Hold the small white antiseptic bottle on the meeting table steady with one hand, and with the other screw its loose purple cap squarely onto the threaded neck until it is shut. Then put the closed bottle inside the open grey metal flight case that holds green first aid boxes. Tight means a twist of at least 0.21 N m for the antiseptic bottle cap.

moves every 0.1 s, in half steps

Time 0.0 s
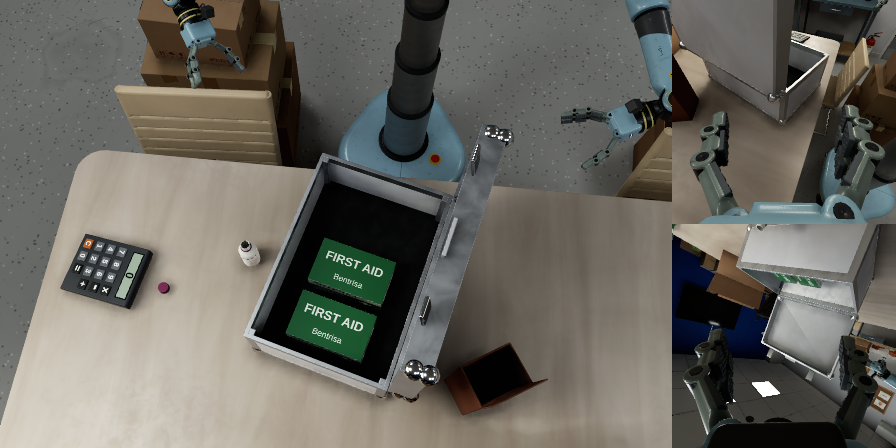C568 R419808471542539418573538556104e414730572 L627807423408534478475497597104e663768511

hold
E493489
E475464
E452432
E434407
E430402
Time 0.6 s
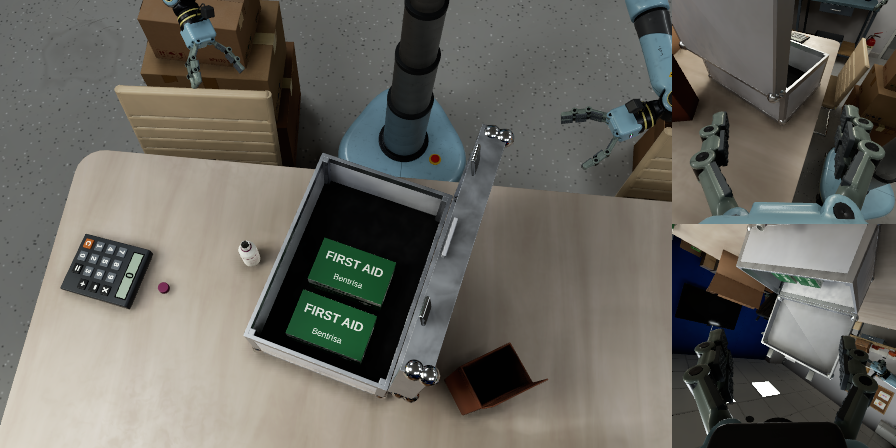C568 R419808471542539418573538556104e414730572 L627807423408534478475497597104e663768511

E443420
hold
hold
hold
hold
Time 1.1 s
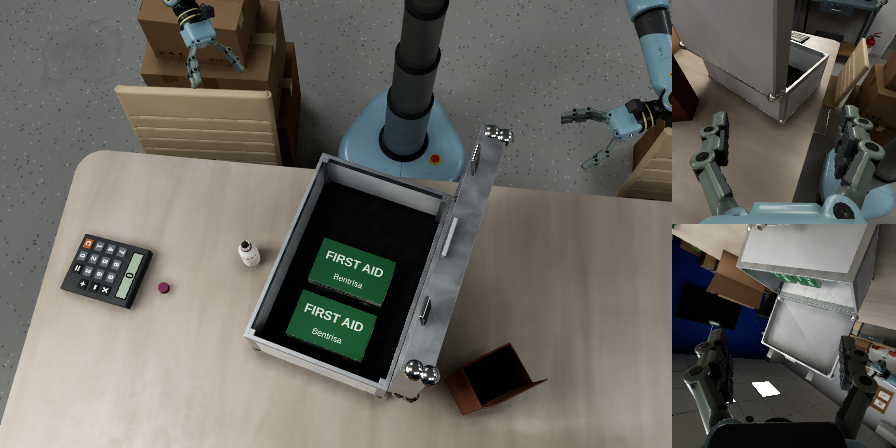C568 R419808471542539418573538556104e414730572 L627807423408534478475497597104e663768511

hold
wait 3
R494500494500504500500
R487498482501512497500
R478496469503520496500
R466496455503528494500
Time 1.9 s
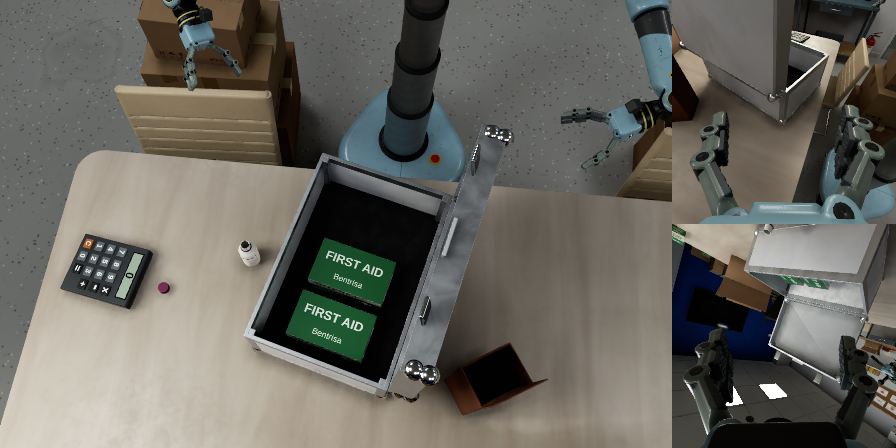C568 R417808468537539416578537551104e414731572 L627807423408534478475497597104e663768511

R455492445504538491500
R444490437504546486500
R437486432504554479500
R429482427502562476500
R428478428501566469500
